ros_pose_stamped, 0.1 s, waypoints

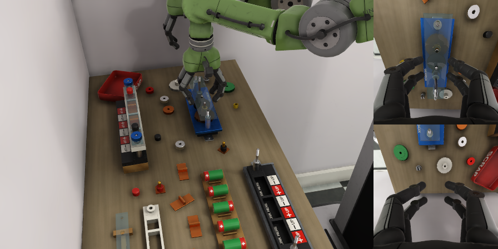R 436 -414 134, 0 1 -100, 100 0 0, 37, tips 19 -27 147, 18 26 146, -18 26 146, -18 -27 146. L 424 -214 75, 0 0 -100, 100 0 0, 48, tips 18 32 147, 18 -32 147, -18 -32 147, -18 32 147. Base. Camera 587 585 683, -11 -74 -66, -98 17 -3
right_pose: {position: {x: 0.4360, y: -0.4139, z: 0.1341}, orientation: {x: -0.705, y: -0.709, z: -0.003, w: 0.001}}
right_gripper: {position: 0.0371}
right_thumb: {thumb_x: 0.0185, thumb_y: -0.0268, thumb_z: 0.1465}
right_index: {index_x: 0.0184, index_y: 0.0264, index_z: 0.1464}
right_middle: {middle_x: -0.0184, middle_y: 0.0265, middle_z: 0.1465}
right_ring: {ring_x: -0.0184, ring_y: -0.0268, ring_z: 0.1461}
left_pose: {position: {x: 0.4244, y: -0.2141, z: 0.0755}, orientation: {x: -0.708, y: -0.706, z: 0.000, w: 0.003}}
left_gripper: {position: 0.0479}
left_thumb: {thumb_x: 0.0184, thumb_y: 0.0317, thumb_z: 0.1467}
left_index: {index_x: 0.0184, index_y: -0.0322, index_z: 0.1469}
left_middle: {middle_x: -0.0184, middle_y: -0.0322, middle_z: 0.1469}
left_ring: {ring_x: -0.0184, ring_y: 0.0323, ring_z: 0.1469}
base: {forward: 0.0000, left: 0.0000, turn_left: 0.000}

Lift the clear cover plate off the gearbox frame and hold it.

right_pose: {position: {x: 0.4363, y: -0.4140, z: 0.1357}, orientation: {x: -0.706, y: -0.709, z: -0.002, w: 0.002}}
right_gripper: {position: 0.0366}
right_thumb: {thumb_x: 0.0185, thumb_y: -0.0265, thumb_z: 0.1466}
right_index: {index_x: 0.0184, index_y: 0.0263, index_z: 0.1466}
right_middle: {middle_x: -0.0184, middle_y: 0.0273, middle_z: 0.1465}
right_ring: {ring_x: -0.0184, ring_y: -0.0271, ring_z: 0.1462}
left_pose: {position: {x: 0.4246, y: -0.2149, z: 0.0764}, orientation: {x: -0.705, y: -0.709, z: 0.003, w: 0.001}}
left_gripper: {position: 0.0265}
left_thumb: {thumb_x: 0.0184, thumb_y: 0.0256, thumb_z: 0.1467}
left_index: {index_x: 0.0184, index_y: -0.0252, index_z: 0.1469}
left_middle: {middle_x: -0.0184, middle_y: -0.0252, middle_z: 0.1469}
left_ring: {ring_x: -0.0184, ring_y: 0.0252, ring_z: 0.1469}
base: {forward: -0.0007, left: 0.0003, turn_left: 0.000}
